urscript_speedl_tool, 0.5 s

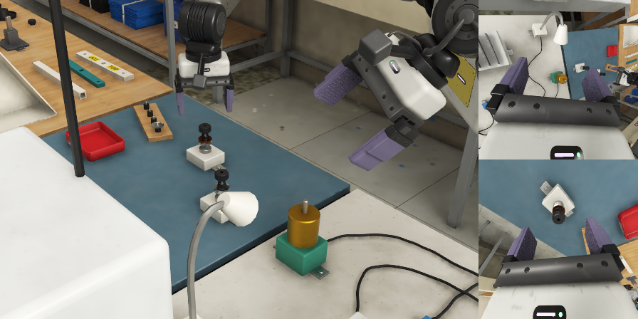R -64 553 1118, 0 100 0, -99 0 -16, 85. L 129 338 634, -68 73 4, -32 -34 89, 94. Base. Camera 1490, 1 52 85, 100 -1 0

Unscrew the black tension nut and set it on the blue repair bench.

speedl(in_tool([-0.003, 0.001, 0.084, 0.00, 0.00, 0.00]), a=5) # right
rq_move(154) # right
speedl(in_tool([0.000, 0.000, 0.000, 0.00, 0.00, 0.00]), a=5) # left
rq_move(0) # left
set_base([0.000, 0.000, 0.000])
